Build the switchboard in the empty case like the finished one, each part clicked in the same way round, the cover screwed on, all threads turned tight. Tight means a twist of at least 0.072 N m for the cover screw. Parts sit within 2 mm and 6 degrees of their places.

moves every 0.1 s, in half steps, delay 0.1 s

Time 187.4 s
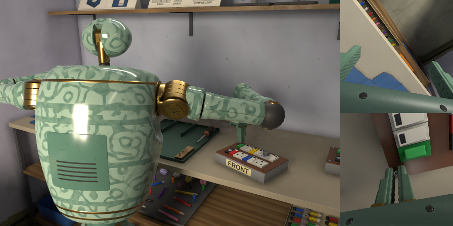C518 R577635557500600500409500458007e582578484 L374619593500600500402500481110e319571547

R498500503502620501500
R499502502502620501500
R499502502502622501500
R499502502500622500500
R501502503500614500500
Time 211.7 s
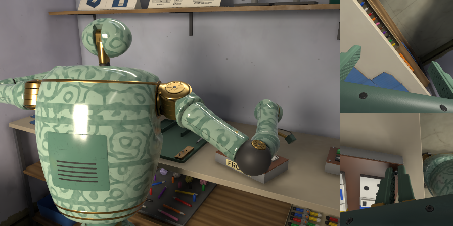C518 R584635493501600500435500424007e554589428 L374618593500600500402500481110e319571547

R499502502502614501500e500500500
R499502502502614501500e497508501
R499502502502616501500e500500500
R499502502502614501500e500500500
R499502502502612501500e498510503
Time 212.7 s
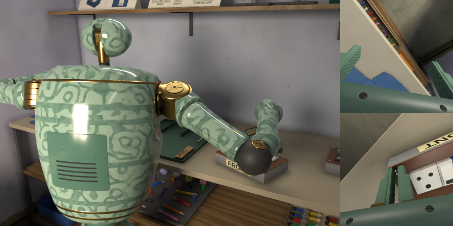C518 R584635493500600500473501596007e554588428 L374619593500600500402500481110e319571547

R499502502500614500500e498504499
R499502502501612498500
R499502502503598499500
R499502502502576501500e501484494
R500502500500544500500
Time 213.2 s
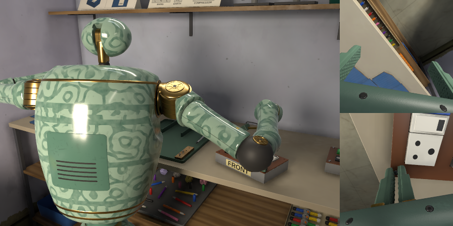C518 R584635493501600500566500575007e555584427 L374619593500600500402500481110e319571547

hold
hold
hold
R500500500500500500500
hold
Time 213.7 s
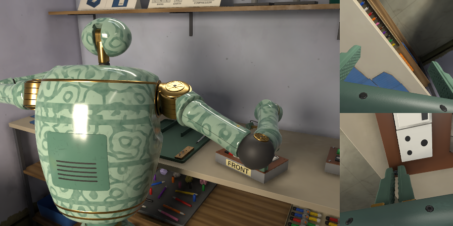C518 R584635493501600500576500566007e555584427 L374619593500600500402500481110e319571547

hold
hold
R500500500500500500500
hold
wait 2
R500500500502468501510
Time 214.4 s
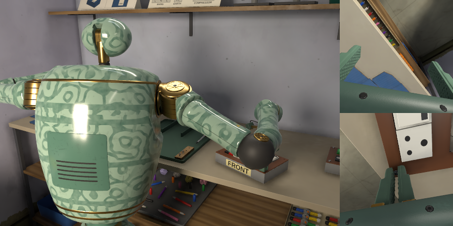C518 R584635493501600499576500565007e555584427 L374619593500600500402500481110e319571547

R500502500502434501505
R500502500500412500500e493530505
R500500500500396500500
R498498499500390500500e492534509
R498500499498388499500
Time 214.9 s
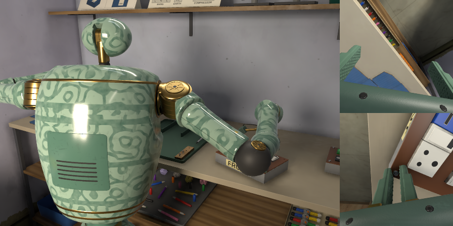C518 R584635493500600500502500600012e553591428 L374619593500600500402500481110e319571547

R500500500498388499500e494536515
R500498500500390500500
R500500500500388500500e494536519
R500500500498388499500e496524511
R500500500498388499500e501508507
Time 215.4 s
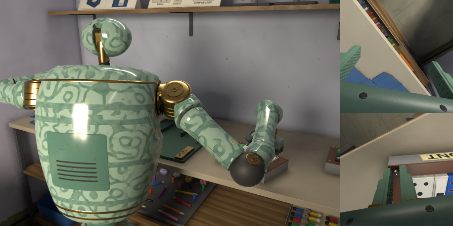C518 R583635493500600500414500551012e551600432 L374619593500600500402500481110e319571547

R501498498498388499500e500500500
R501498498500388500500e500500500
R500500500500388500500e500500500
R500500500500388500500e501496498
R498498499500390500500
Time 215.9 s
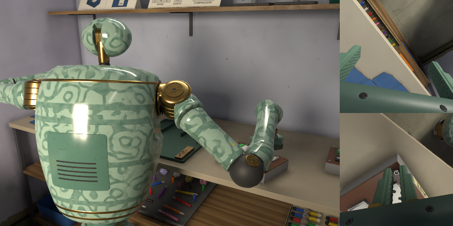C518 R584635493500600500413500451012e551600432 L374619593500600500402500481110e319571547

R499498497500388500500e499504502
R500500500500388500500e502498501
R500500500498388499500e503494499
R500498500500388500500e500502500
R500498500500388500500e498504499
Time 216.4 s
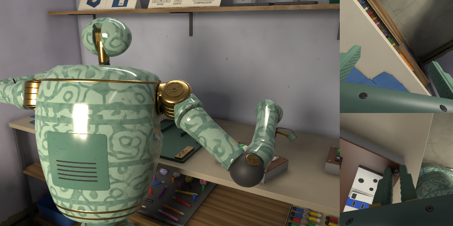C518 R583635493500600500501500400012e551600432 L374619593500600500402500481110e319571547

R500500500501388498500e498500499
R501500498500388500500e501496498
R499498497500392500500e499498497
R500498500500406500500
R500500500500430500488e500500500
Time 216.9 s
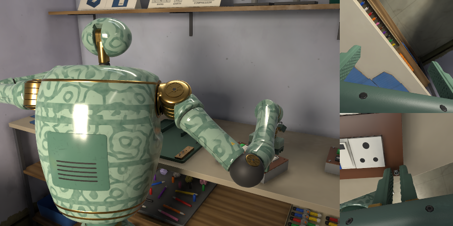C518 R584635493500600500585500447012e551601432 L374619593500600500402500481110e319571547

R500500500500490500500
R498500499500548500500
R498500499500590500500
R498500499500612500500e508464486
R498500499500620500500
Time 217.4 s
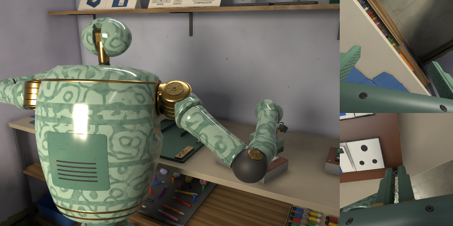C518 R584635493501600500553500415007e552594430 L374619593500600500402500481110e319571547

R498500499500622500500
R497500501500620500500e504482493
R497500501502622501500e502496501
R497500501502620501500e500500500
R497500501502620501500e499504502
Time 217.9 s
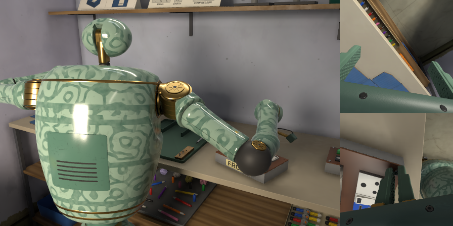C518 R584635493501600500446500416007e554589428 L374619593500600500402500481110e319571547

R497500501502620501500e498502499
R497500501502620501500e498502499
R499500502502620501500e501502503
R499500502502622501500e502496501
R499500502502620501500e500500500
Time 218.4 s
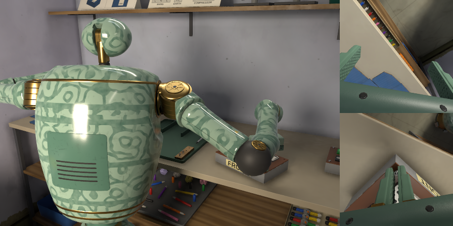C518 R584635493500600499401500511007e554589428 L374618593500600500402500481110e319571547

R499500502502622501500e497508501
R499500502500620500500e501504503
R499500502501622498500e498502499
R501500503501620498500e500500500
R501500503502616501500e502498501
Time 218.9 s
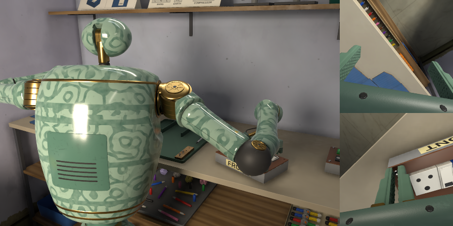C518 R583635493500600500468501595007e554589428 L374618593500600500402500481110e319571547

R502500501502604501500e499506502
R502500501500580500500e499506502
R502500501501546498500
hold
hold
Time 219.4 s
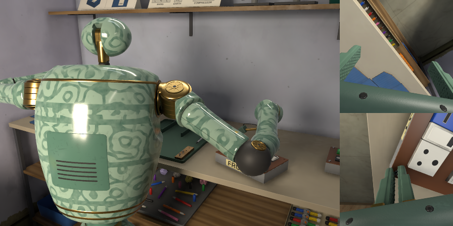C518 R583635493500600500527500596007e554589428 L374618593500600500402500481110e319571547

R500500500500500500500
hold
R500500500500496500510
R500500500500470500505
R500500500500440500500e494524506
R501500498500412500500
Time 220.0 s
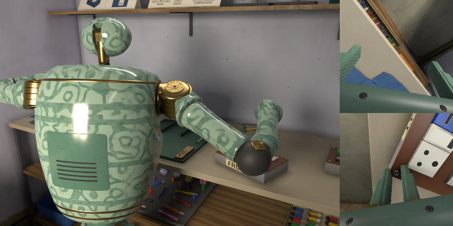C518 R583635493500600500512500599012e553591429 L374619593500600500402500481110e319571547

R500500500500396500500
R500500500500392500500e492536514
R500498500500388500500
R500498500500388500500
R500500500498388499500e497514505
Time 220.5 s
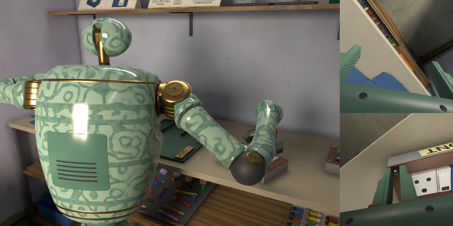C518 R583635493500600500424500565012e551600432 L374619593500600500402500481110e319571547

R501500498498388499500e499506502
R501500498500390500500e499498497
R500500500500390500500e501496498
R498498499500388500500e501496498
R500498500500388500500e497502496
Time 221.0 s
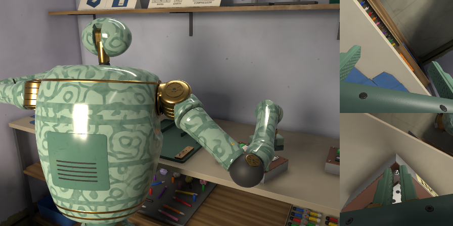C518 R583635493500600500406500466012e551600432 L374619593500600500402500481110e319571547

R500500500500388500500e499504502
R500500500500390500500e500500500
R500500500500388500500e498498495
R501498498501388498500
R501498498500388500500e499504502
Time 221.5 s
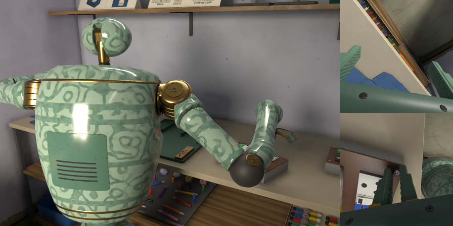C518 R584635493500600500484500401012e551601432 L374619593500600500402500481110e319571547

R500500500500386500500e501496498
R498500499500388500500e502492497
R498500499500388500500e499500497
R500498500500388500500e500502500
R500498500500388500500e499504502
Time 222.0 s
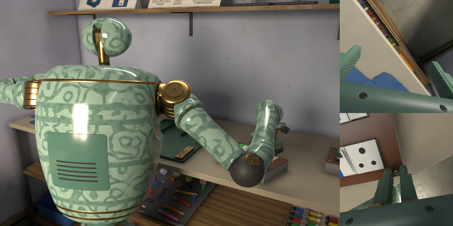C518 R583635493500600500578500438012e551600432 L374619593500600500402500481110e319571547

R501500498500392500500
R501500498500404500500
R500500500500430500488
R500500500500490500500
R500500500500550500500
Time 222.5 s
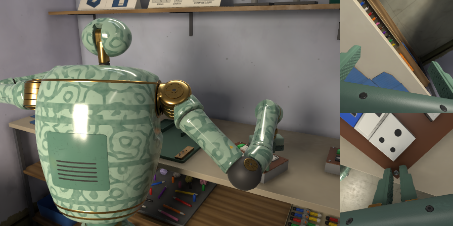C518 R584635493500600500599500514007e550603434 L374619593500600500402500481110e319571547

R500500500500590500500
R498500499500612500500e507466483
R498500499500618500500
R498500499500618500500
R498500499500620500500e509466489
